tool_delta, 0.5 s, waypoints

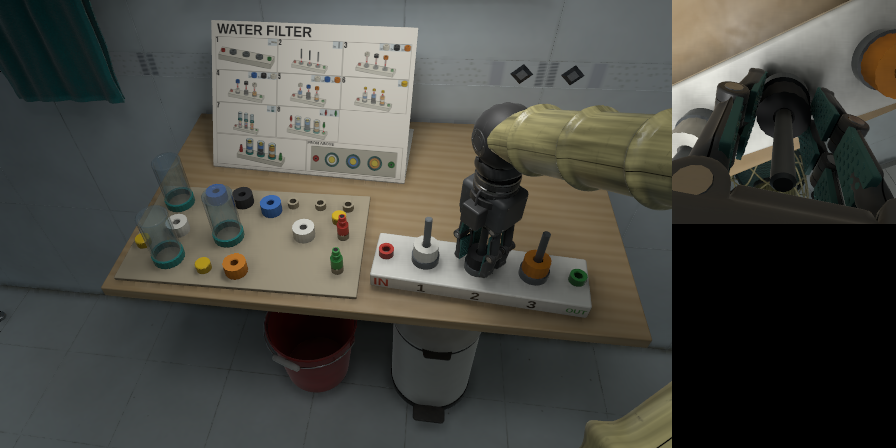R 198 651 556, 0 100 0, 60 0 -80, 41. Base. Camera 722, -4 72 70, 100 6 0

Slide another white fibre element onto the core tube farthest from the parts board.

R500500489500500500517 B500500500
